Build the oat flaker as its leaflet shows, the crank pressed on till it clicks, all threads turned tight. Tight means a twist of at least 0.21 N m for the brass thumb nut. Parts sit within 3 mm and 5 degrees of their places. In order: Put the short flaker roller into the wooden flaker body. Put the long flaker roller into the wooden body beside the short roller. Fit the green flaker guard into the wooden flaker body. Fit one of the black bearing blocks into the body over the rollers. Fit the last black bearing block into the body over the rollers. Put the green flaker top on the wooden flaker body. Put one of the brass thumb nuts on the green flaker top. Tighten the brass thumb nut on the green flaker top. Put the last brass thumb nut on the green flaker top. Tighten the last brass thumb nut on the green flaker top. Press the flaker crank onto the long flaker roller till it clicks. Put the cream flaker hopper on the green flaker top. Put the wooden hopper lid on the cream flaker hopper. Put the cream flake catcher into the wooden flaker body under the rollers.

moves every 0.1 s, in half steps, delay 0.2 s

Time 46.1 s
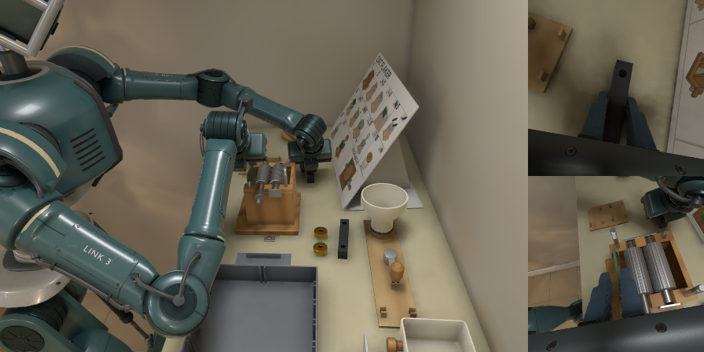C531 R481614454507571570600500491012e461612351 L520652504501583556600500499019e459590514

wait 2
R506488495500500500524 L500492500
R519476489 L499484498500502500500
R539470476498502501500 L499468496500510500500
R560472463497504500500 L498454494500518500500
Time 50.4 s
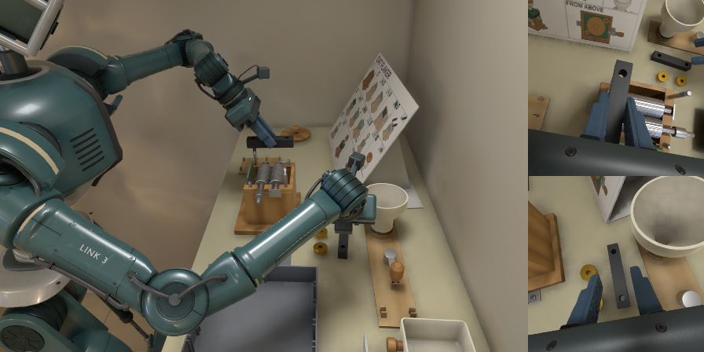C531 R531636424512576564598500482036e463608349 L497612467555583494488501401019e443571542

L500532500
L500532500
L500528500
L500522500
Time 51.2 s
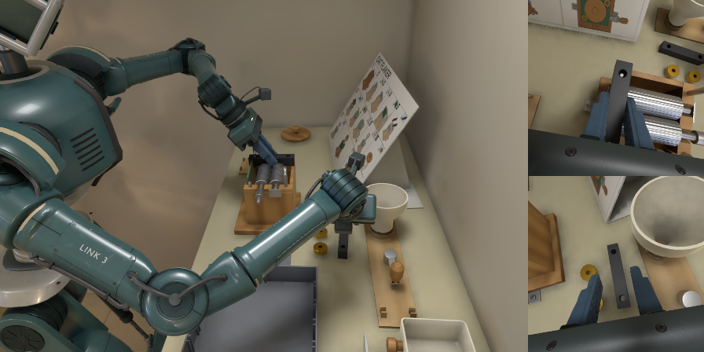C531 R531636424512576564598500482036e463608349 L497624467555583494488501401019e442576542

hold
hold
hold
hold
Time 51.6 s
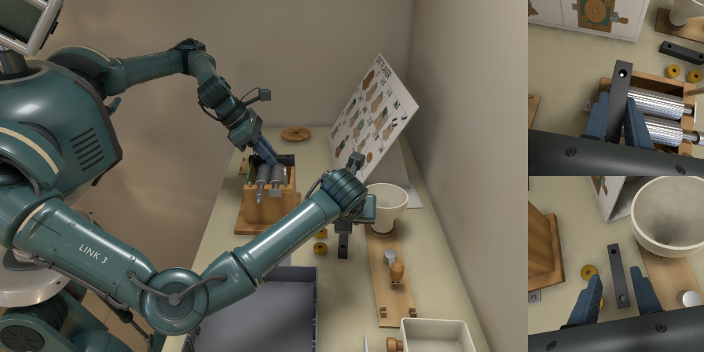C531 R531636424512576564598500482036e463608349 L497624467555583494488502401019e443576542

hold
L500504500500500500510
hold
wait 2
R500502500 L499498498
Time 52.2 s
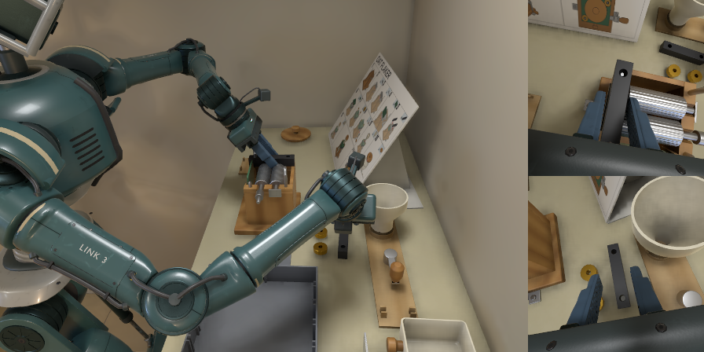C531 R531636425512576564598500482036e463608349 L496624467556583494488501401029e442576542

R501510502 L490482500
R499520506 L484462502
R498532511500500503500 L478444504
R499538513 L477446502
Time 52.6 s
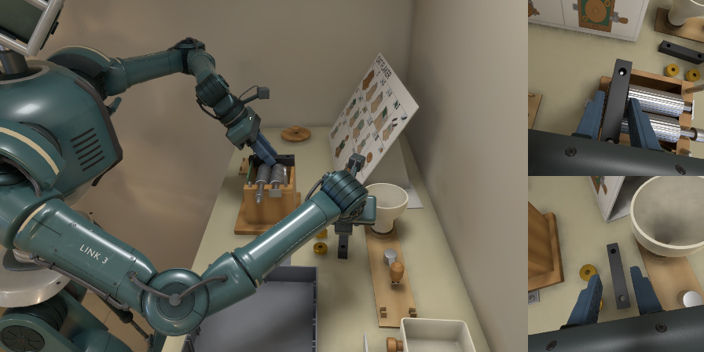C531 R531638425512576564598500482036e463609349 L495620467555583494488502401029e442575543

R501538512 L486468501e497476502
R501536512
R502528513 L498500501
R503522510
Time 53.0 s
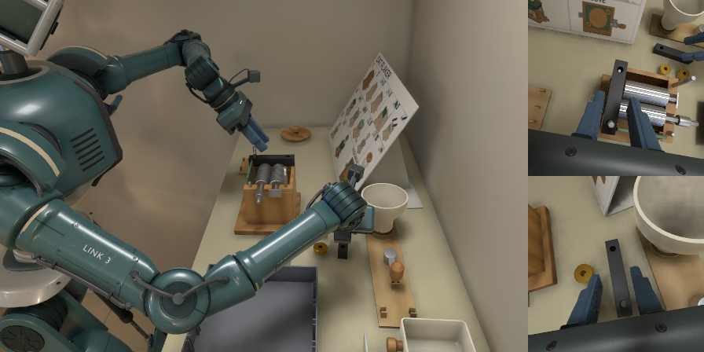C531 R531646428510576564598501483036e462611352 L491613467555583495487502401029e441570543

R502518509
R502516506
R502514506
R501512504
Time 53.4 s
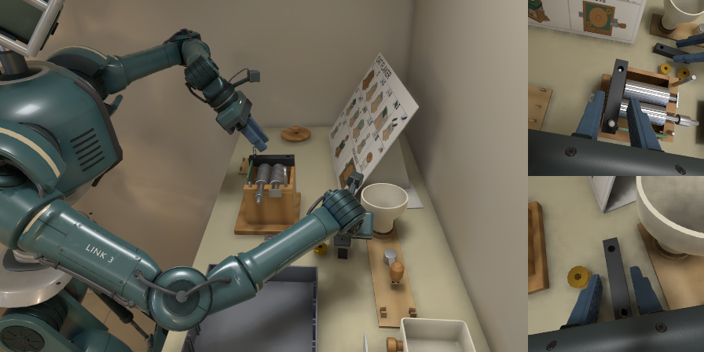C531 R531650430511576564598501483036e462612354 L491613468555583495488502401029e441570544

R501512504
R501510504
R500508503
R501504502
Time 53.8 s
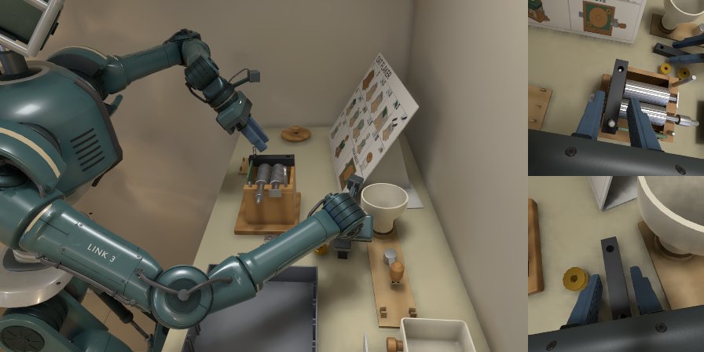C531 R532652430511576564598501483036e462613355 L491613468555583495488502401029e441570544

hold
hold
R500500500500502500464
hold
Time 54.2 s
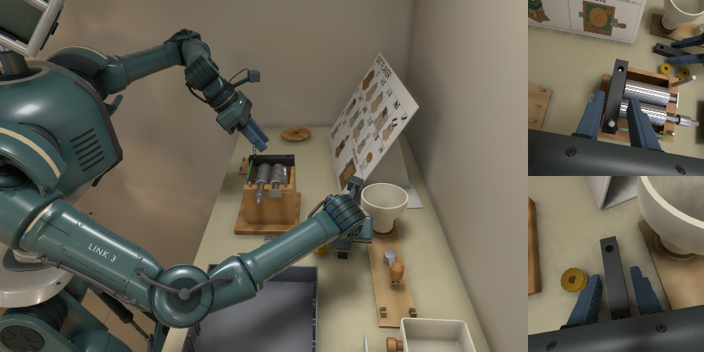C531 R532653431511576564598501483036e462613356 L491613468555583495488502401029e441570544

hold
hold
hold
hold
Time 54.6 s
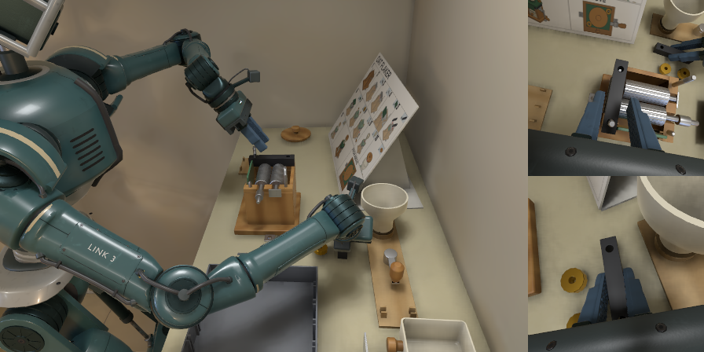C531 R532653431511576563598501482020e462613355 L491613468555583495488502401029e441570544

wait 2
R500492500 L511500515499498498500
R498482501500502500500 L522500533498494494500
R497466502500508500500 L538500559499490488500
R492452503500516500500 L548500579498488484500
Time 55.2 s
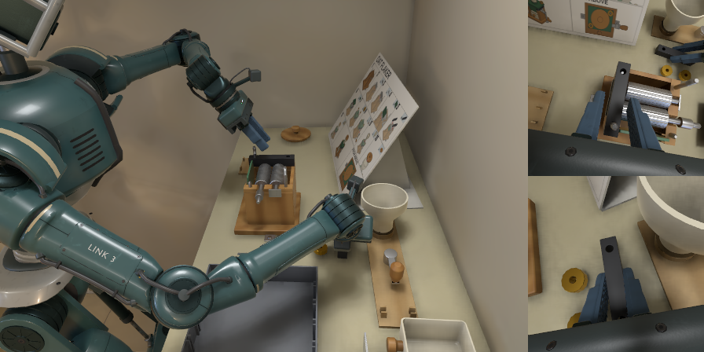C531 R532652431511576563598501481019e462613355 L493613470556583495489501401029e440570544

R491438504500526500500 L555500589497486480500
R489434505500532500500 L554500587497486480500
R488430507500536500500 L543500568499488486500
R488432507500536500500e501492492 L526498545498492491500
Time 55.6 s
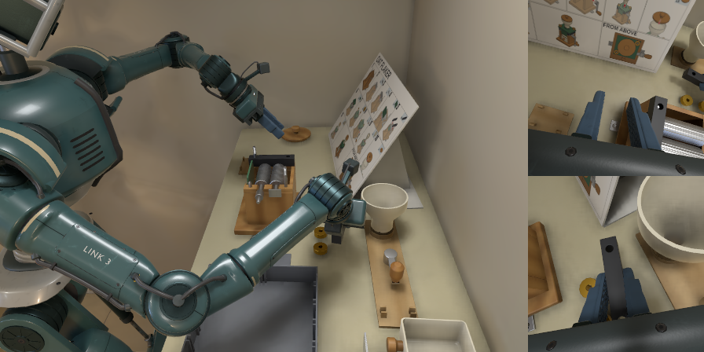C531 R530641432521577561595501467019e462612351 L503613486566575499498500400029e431573551

R486430505500538500500 L514498522499496496500
R485432506501538502500
R486432505501536502500
R486434505501536502500
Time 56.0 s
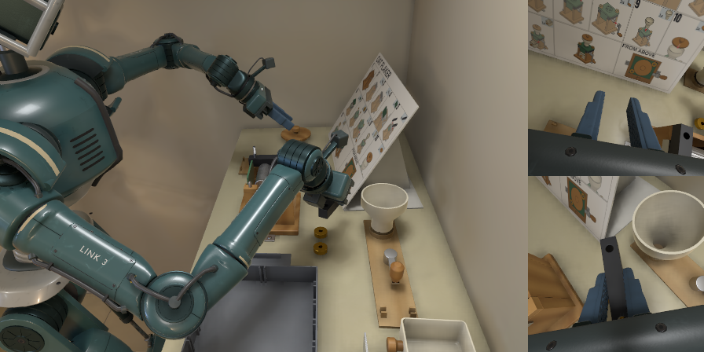C531 R527625433539577551580500440019e462608348 L509613494570571502503500400029e426574555

R485432506500538500500
R484434505500538500500
R479440505500538500500
R472450509498536501500
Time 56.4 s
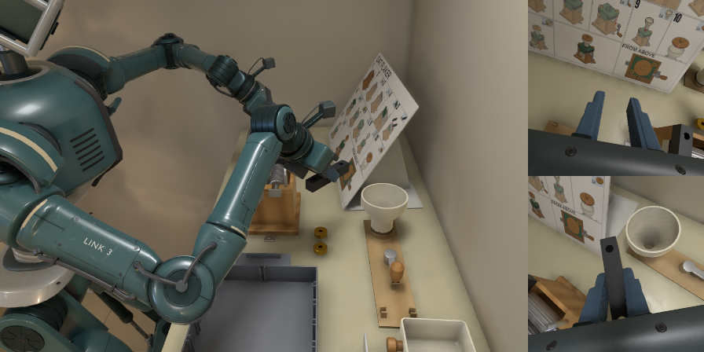C531 R524610434551576539561500420019e466603352 L508613494570571502503500400029e426574555

R459466515501536502500
R450482520501538502500e516476533
R442496523500538500500e519462529
R438502523500538500500e520456530
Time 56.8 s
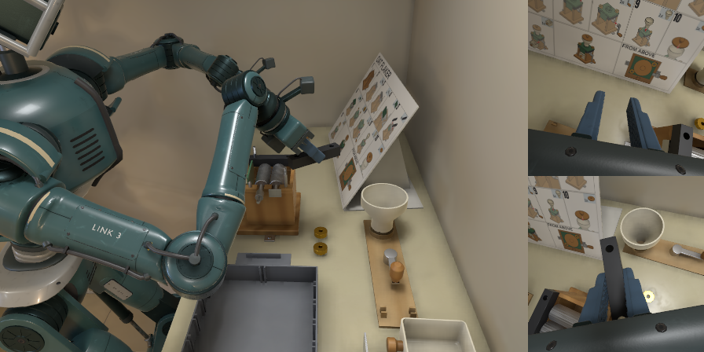C531 R517603436559577526540501408019e469600358 L508613494570571502503500400029e426574555

R438512523501538502500e517458537
R438518523500536503500e515462544
R441522521500536503500e513462548
R445524520500534500500e510468550
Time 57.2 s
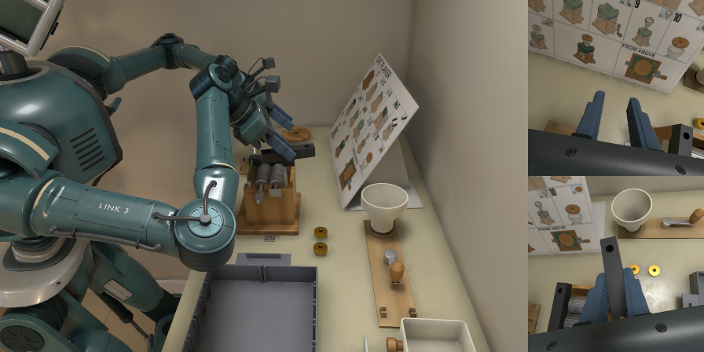C531 R504604440564576509513500401019e473592365 L508613494570571502503500400029e426574555

R459520515500526500500e506474538
R473514510501516502500e503474525
R488506504501508502500e503478508
hold
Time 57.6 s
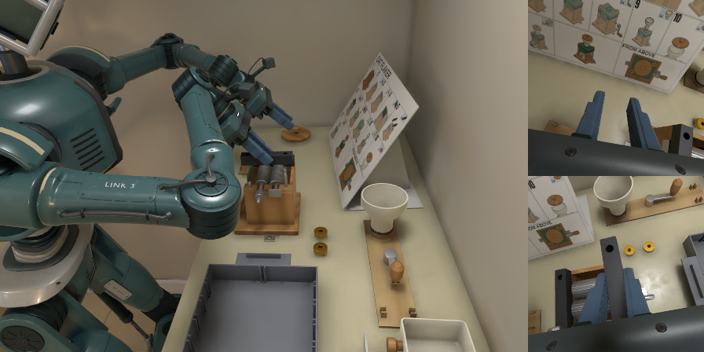C531 R494608444564576494491500400019e475584375 L508613494570571502503500400029e426574555

R500500500
hold
hold
R501502502498500501500
R502506503e501488502
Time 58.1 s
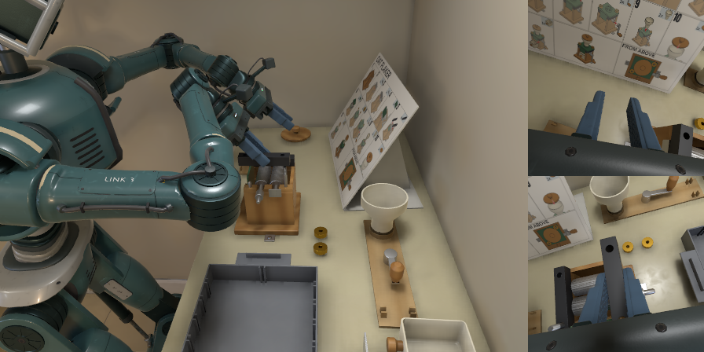C531 R493609444564576493490500401019e475582375 L508613494570571502503500400029e426574555

R504510505497498500500e503478498
R505512504497498500500e503480498
R504520502498498501500e502486496 Le500496497
R501526502e501486494
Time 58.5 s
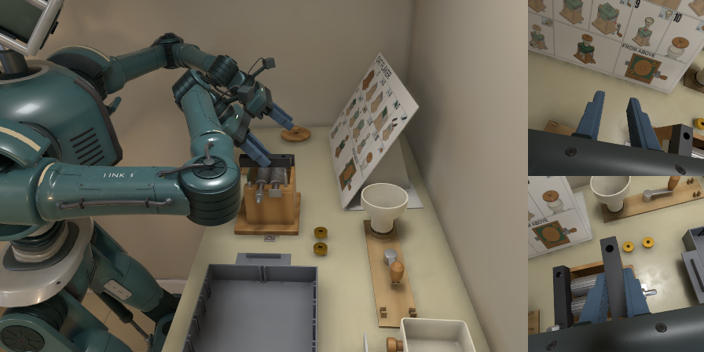C531 R494610444564576492490498400019e475580376 L508613494570571502503500400029e426574555

R500530500e501482494
R497532500e502478496
R498530501e502476499
R500530500e500486503
